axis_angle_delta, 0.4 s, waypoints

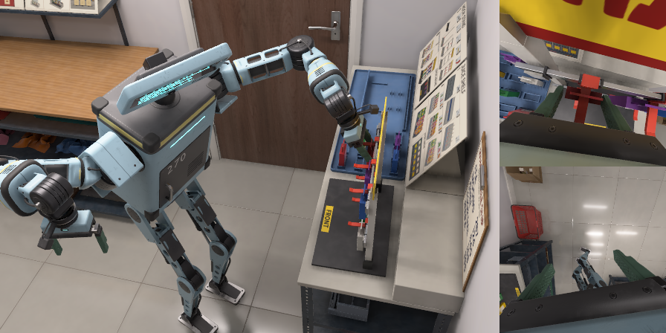R 220 -508 434, 0 -1 -100, -82 -57 1, 110. L 612 333 268, 48 17 -86, 35 -94 0, 69. Base. Camera 1097 -832 1448, -47 54 -70, 81 58 -10

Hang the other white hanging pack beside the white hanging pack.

right position: 0.0 0.0 0.0
left position: -8.1 -2.5 3.0; rotation: -0.02 -0.71 -0.71 0.7
